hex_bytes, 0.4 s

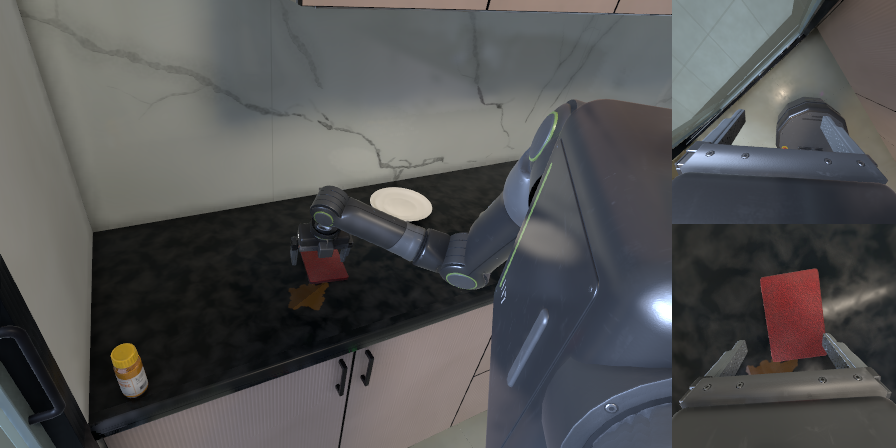R 8 638 762, -7 94 34, 98 0 20, 110. L -164 758 123, 0 100 0, 34 0 94, 110. Camera 1512, 4 57 82, 100 -8 0

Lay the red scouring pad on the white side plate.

81284F8518128007CC00F80B8077FB800800802000
